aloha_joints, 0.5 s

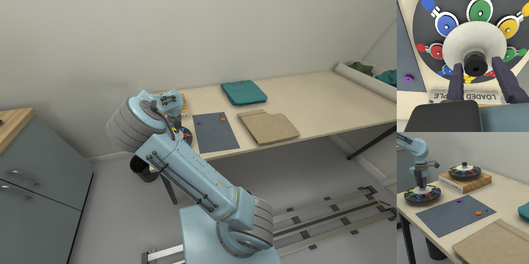R joints -57 48 -60 103 30 69 123, 539 166 85, 0 0 -100, -27 96 0, 40. Torso joints 453. Camera 17 167 639, 65 -15 -74, -23 -97 0
[-1.002, 0.839, -1.045, 1.796, 0.518, 1.208, 2.151, 0.56, 0.453]

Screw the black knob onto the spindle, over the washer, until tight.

[-0.818, 0.722, -0.704, 1.728, 0.285, 1.066, 1.323, 0.56, 0.453]
